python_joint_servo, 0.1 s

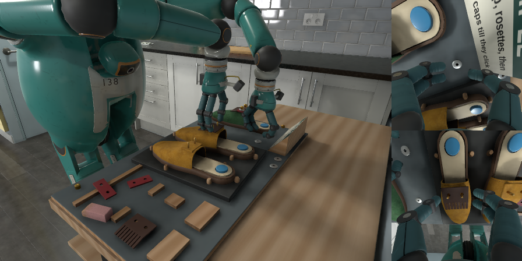R joints 101 21 -85 80 -85 79 -13, 437 77 909, -1 1 -100, 5 -100 -1, 61, tips 0 -40 146, 12 39 147, -12 39 147. L joints 97 52 -106 82 -76 60 20, 526 208 841, 0 -1 -100, 90 -44 0, 37, tips 0 28 130, 12 -26 130, -12 -26 130. Torso joints 477. Base. Camera 778 -489 1192, -53 73 -43, 81 58 0
right.servo_j([1.767, 0.363, -1.478, 1.404, -1.491, 1.371, -0.229])
right.gripper.move(0.061)
right.move_thumb(0.000, -0.040, 0.146)
right.move_index(0.012, 0.039, 0.147)
right.move_middle(-0.012, 0.039, 0.147)
left.servo_j([1.701, 0.899, -1.848, 1.435, -1.332, 1.047, 0.346])
left.gripper.move(0.037)
left.move_thumb(0.000, 0.028, 0.130)
left.move_index(0.012, -0.026, 0.130)
left.move_middle(-0.012, -0.026, 0.130)
torso.move(0.477)
base.move(0.000, 0.000, 0.000)

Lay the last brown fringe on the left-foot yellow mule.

right.servo_j([1.778, 0.462, -1.455, 1.486, -1.469, 1.400, -0.331])
right.gripper.move(0.062)
right.move_thumb(0.000, -0.039, 0.146)
left.servo_j([1.701, 0.897, -1.848, 1.434, -1.332, 1.048, 0.346])
left.move_index(0.012, -0.026, 0.131)
left.move_middle(-0.012, -0.026, 0.131)
